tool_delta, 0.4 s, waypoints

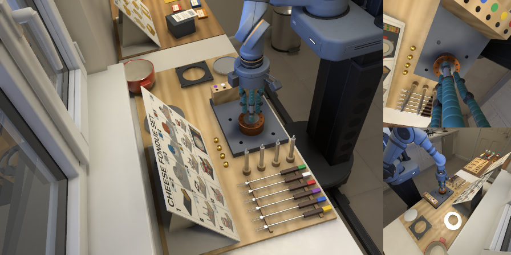R 97 756 746, 0 100 0, 11 0 99, 33. Base. Camera 1662, -10 73 68, 99 13 0

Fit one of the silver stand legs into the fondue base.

R497470450499500500500 B500500500
